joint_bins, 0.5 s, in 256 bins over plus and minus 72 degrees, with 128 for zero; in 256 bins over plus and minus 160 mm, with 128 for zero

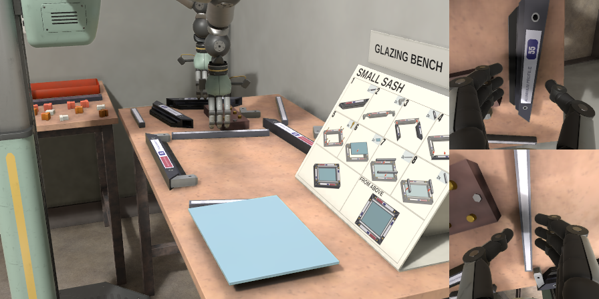R joints 83 -3 -110 79 -69 -3 -86, 473 68 53, 0 0 -100, -21 -98 0, 34, tips 0 -27 145, 23 25 146, 0 25 147, -23 25 147. L joints 93 54 -123 88 -60 2 18, 523 403 60, 0 1 -100, 28 96 1, 68, tips 0 44 145, 23 -42 147, 0 -41 146, -23 -41 146. Torso joints 804. Base. Camera 28 -1433 548, 28 89 -35, 95 -30 -1

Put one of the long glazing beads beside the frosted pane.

128 129 128 128 128 128 128 69 128 128 128 128 128 128 128 128 128 128 128 128 128 128 128 128 128 128 128 137 128 128 128 128 128 128 128 128 128 128 128 128 128 128 128 128
